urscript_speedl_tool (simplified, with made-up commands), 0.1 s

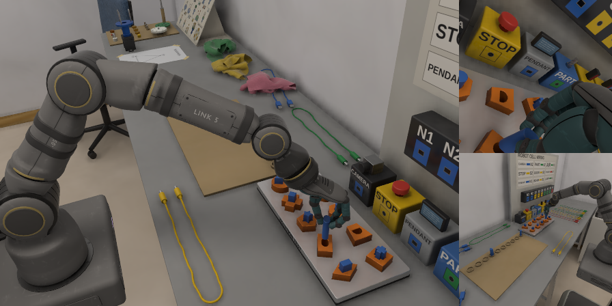R 147 537 540, -1 100 2, 97 1 -26, 7, tips 13 29 105, 20 48 106, 5 49 106. Base. Camera 635, -4 56 82, 100 7 0

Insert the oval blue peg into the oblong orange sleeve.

speedl(in_tool([-0.003, 0.002, 0.022, 0.00, -0.07, -0.10]), a=5)
rq_move(255)
set_thumb([0.000, 0.000, 0.000])
set_index([0.000, 0.000, 0.000])
set_middle([0.000, 0.000, 0.000])
set_base([0.000, 0.000, 0.00])
